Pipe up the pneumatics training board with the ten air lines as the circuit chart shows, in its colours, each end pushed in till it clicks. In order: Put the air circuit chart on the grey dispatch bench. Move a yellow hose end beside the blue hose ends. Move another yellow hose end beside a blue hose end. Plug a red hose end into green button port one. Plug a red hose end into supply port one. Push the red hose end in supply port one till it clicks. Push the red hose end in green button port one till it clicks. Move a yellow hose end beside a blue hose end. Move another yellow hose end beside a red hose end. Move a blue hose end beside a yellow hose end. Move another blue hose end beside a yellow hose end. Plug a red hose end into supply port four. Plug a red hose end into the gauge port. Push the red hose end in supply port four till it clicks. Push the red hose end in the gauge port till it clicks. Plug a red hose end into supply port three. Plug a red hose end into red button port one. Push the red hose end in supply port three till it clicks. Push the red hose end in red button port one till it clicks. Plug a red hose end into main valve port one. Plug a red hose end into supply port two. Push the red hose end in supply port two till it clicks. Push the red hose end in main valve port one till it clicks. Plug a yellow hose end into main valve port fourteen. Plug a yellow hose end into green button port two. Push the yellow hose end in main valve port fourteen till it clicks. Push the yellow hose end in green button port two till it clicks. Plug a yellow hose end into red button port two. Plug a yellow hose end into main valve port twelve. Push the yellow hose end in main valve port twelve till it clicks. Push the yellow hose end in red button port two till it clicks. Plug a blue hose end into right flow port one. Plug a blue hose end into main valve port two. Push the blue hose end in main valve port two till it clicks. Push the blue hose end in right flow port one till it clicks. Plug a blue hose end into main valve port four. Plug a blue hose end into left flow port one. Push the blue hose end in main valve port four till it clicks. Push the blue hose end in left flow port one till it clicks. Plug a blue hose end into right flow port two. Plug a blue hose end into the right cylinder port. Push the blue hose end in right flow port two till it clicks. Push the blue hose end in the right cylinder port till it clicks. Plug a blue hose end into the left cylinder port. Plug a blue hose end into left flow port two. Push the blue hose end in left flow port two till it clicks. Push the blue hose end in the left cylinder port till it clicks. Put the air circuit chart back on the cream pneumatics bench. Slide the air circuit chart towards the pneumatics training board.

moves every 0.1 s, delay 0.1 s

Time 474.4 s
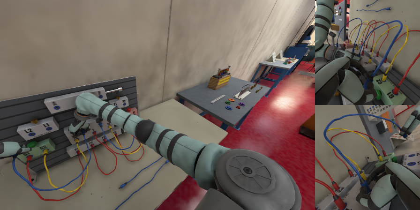C535 R411612342494594533425518436004t518527590i515549593m505538553e496579319 L381594303454580537422483440002t515471591i517452592m505462553e380578207 E462531

Rt499496501i499504500
R504498498501501504500t498494501i499506499m500499504
R506498496503501510500t498496500m500500505
R508499495505501516500t498499499m500500505e528529508
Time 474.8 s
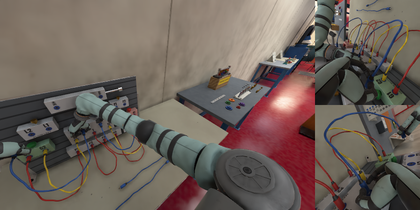C535 R411612342492594534424516436009t517523591i515553592m505538554e497581319 L381594303454580537422483440002t516472591i520452592m505462553e380578207 E462531

R509500493506501520500t498501499m500500505 Li498510493
R509500493505501519500m500499504
R507499495504501515500m500499504
R504499497503501509500
